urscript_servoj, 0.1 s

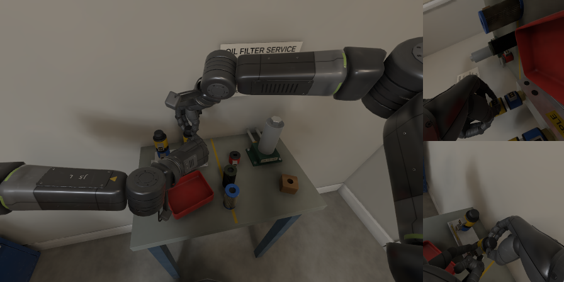R joints 118 31 -106 101 81 -55 47, 537 -47 963, -1 0 -100, 87 48 -1, 21, tips 14 30 124, 24 66 125, 7 65 125, -10 40 64, -21 39 57. L joints 92 27 -104 123 -2 -57 15, 504 -46 928, 95 0 -31, 0 100 0, 4, tips 15 -33 124, 16 -60 125, 7 -44 66, -10 -41 59, -21 -40 54. Torso joints 217. Base. Head -12 38. Camera 136 -19 1306, 69 -17 -70, -21 -98 3
servoj([2.0657, 0.5476, -1.8472, 1.7689, 1.4218, -0.9610, 0.8215]) # right
rq_move(200) # right
set_thumb([0.014, 0.030, 0.124]) # right
set_index([0.024, 0.066, 0.125]) # right
set_middle([0.007, 0.065, 0.125]) # right
set_ring([-0.010, 0.040, 0.064]) # right
set_little([-0.021, 0.039, 0.057]) # right
servoj([1.6122, 0.4757, -1.8072, 2.1516, -0.0277, -1.0028, 0.2614]) # left
rq_move(245) # left
set_thumb([0.015, -0.033, 0.124]) # left
set_index([0.016, -0.060, 0.125]) # left
set_middle([0.007, -0.044, 0.066]) # left
set_ring([-0.010, -0.041, 0.059]) # left
set_little([-0.021, -0.040, 0.054]) # left
set_torso([0.217])
set_base([0.000, 0.000, 0.0000])
set_head([-0.2168, 0.6636])

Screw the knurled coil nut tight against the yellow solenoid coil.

servoj([2.0954, 0.4350, -1.8693, 1.7800, 1.2806, -1.2112, 1.3900]) # right
rq_move(239) # right
set_thumb([0.016, 0.040, 0.121]) # right
set_index([0.023, 0.061, 0.124]) # right
set_middle([0.006, 0.061, 0.123]) # right
set_ring([-0.010, 0.040, 0.061]) # right
set_little([-0.020, 0.039, 0.055]) # right
servoj([1.6064, 0.4755, -1.8094, 2.1480, -0.0338, -0.9988, 0.2635]) # left
rq_move(255) # left
set_thumb([0.016, -0.047, 0.120]) # left
set_index([0.018, -0.046, 0.120]) # left
set_middle([0.007, -0.044, 0.064]) # left
set_ring([-0.010, -0.041, 0.057]) # left
set_little([-0.021, -0.041, 0.052]) # left
set_torso([0.219])
